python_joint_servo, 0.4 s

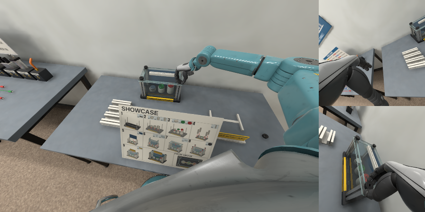R joints 83 58 -87 86 74 -45 16, 586 -331 962, 0 0 -100, 96 29 0, 22, tips 15 29 124, 24 66 126, 6 66 125. L joints 67 70 -18 118 77 -105 34, 424 377 1212, 0 0 -100, -100 0 0, 96, tips 15 12 123, 21 -106 124, 4 -106 125. Torso joints 341. Base. Head -20 52. Camera 127 -25 1390, 58 -21 -79, -34 -94 0
right.servo_j([1.445, 1.017, -1.519, 1.507, 1.293, -0.793, 0.276])
right.gripper.move(0.022)
right.move_thumb(0.015, 0.029, 0.124)
right.move_index(0.024, 0.066, 0.126)
right.move_middle(0.006, 0.066, 0.125)
left.servo_j([1.170, 1.219, -0.314, 2.065, 1.348, -1.835, 0.594])
left.gripper.move(0.096)
left.move_thumb(0.015, 0.012, 0.123)
left.move_index(0.021, -0.106, 0.124)
left.move_middle(0.004, -0.106, 0.125)
torso.move(0.341)
base.move(0.000, 0.000, 0.000)
head.move(-0.347, 0.906)

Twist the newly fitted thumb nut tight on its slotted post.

right.servo_j([1.437, 0.994, -1.516, 1.609, 0.964, -0.954, 0.848])
right.gripper.move(0.005)
right.move_thumb(0.017, 0.046, 0.119)
right.move_index(0.023, 0.055, 0.123)
right.move_middle(0.005, 0.058, 0.123)
